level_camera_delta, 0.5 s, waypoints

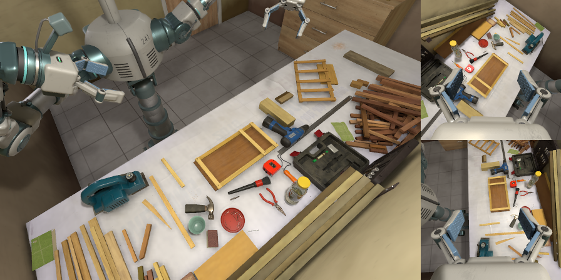R -242 309 376, 60 67 43, 55 5 -84, 96. L 193 367 637, -35 64 -69, -93 -14 33, 96. Base. Camera 931, -6 83 56, 100 7 0

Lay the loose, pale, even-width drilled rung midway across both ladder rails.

R496501494501500500500 L496499495500500499500 B499499500
